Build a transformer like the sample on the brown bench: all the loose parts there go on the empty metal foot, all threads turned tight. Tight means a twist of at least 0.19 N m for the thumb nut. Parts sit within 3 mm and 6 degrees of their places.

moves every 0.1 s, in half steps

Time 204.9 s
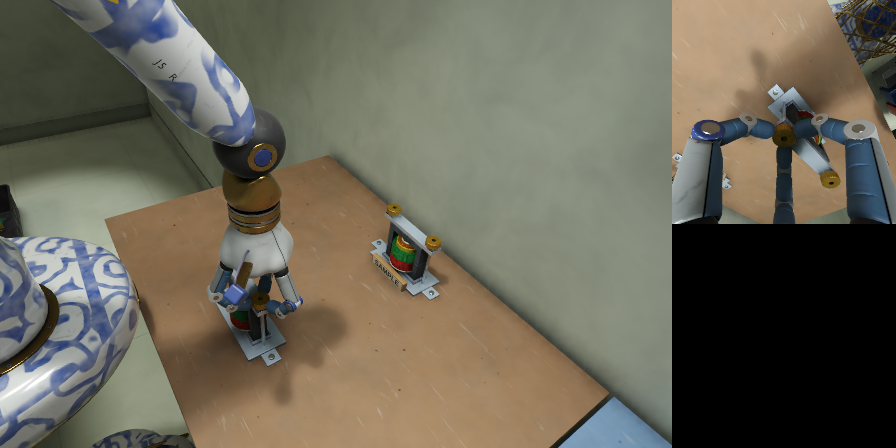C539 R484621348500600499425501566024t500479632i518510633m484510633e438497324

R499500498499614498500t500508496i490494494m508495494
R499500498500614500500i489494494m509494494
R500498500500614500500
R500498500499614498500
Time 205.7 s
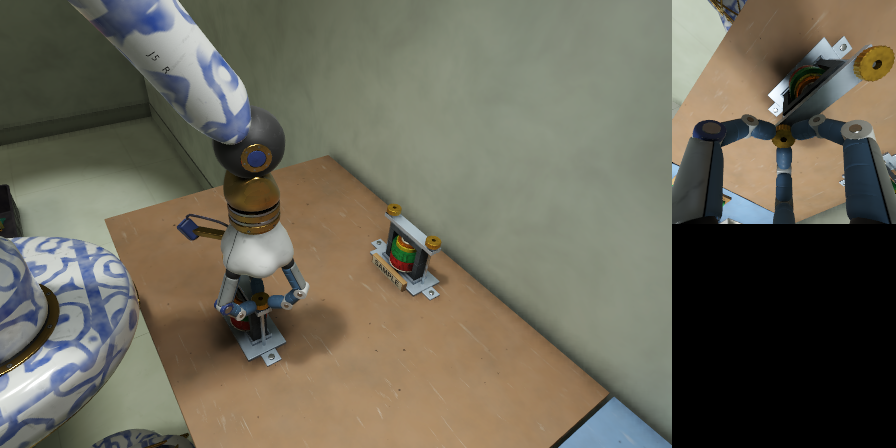C539 R485621348501600499573500568020t500482632i516508632m485509632e436496332

R500498500502614499500
R500500500501614497500
R500500500499614498500
R498498501499614498500
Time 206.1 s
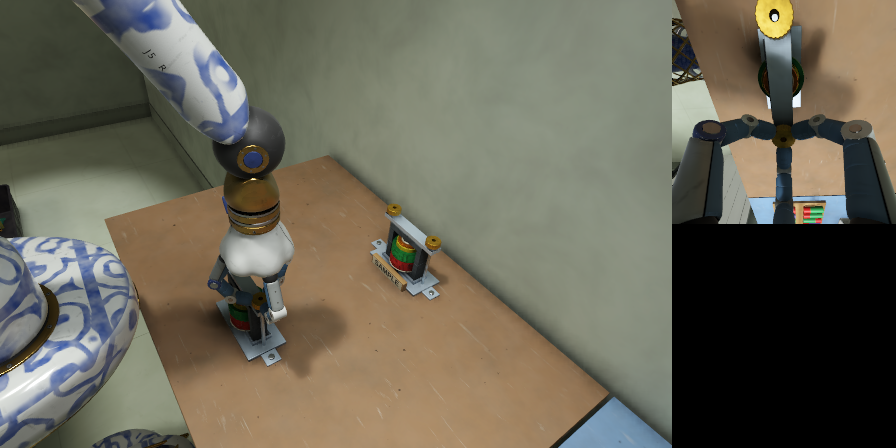C539 R485621348501600499600499491020t500482632i516508632m485509632e435496335

R500498500499612498500m508493494e498500507
R500500500499612498500
R500500500499614498500
R498498501499614498500
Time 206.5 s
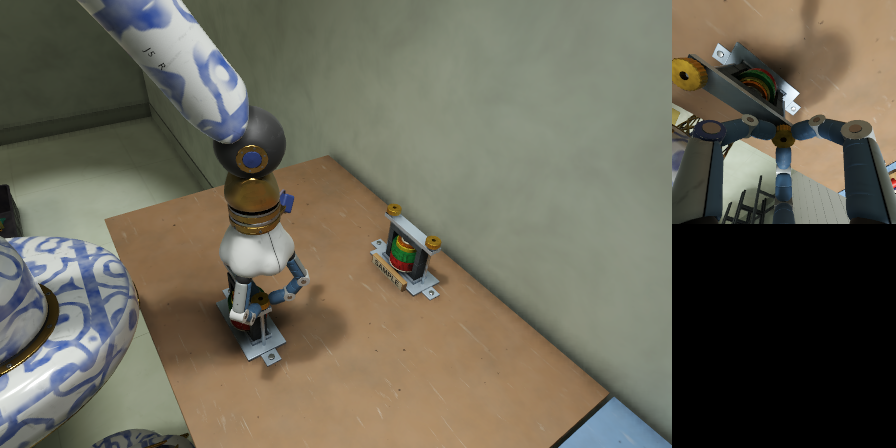C539 R485622347501600499560499420020t500482632i515509632m484508632e434496338

R498498501501614497500
R500500500501614497500
R500500500499614498500
R500498500499614498500
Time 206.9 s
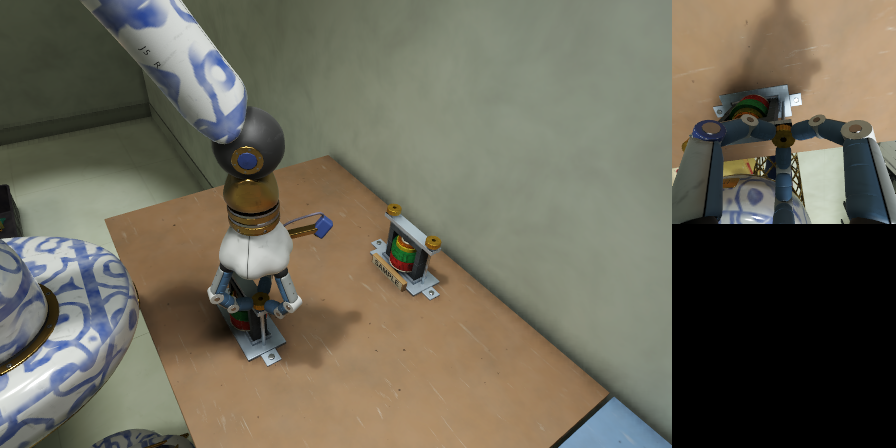C539 R484622347501600499481500402020t500481632i515509632m484508632e433496341

R500498500499606498500
R500498500500566500500
R500500500500524500500
Rt500505497i494496496m507495494
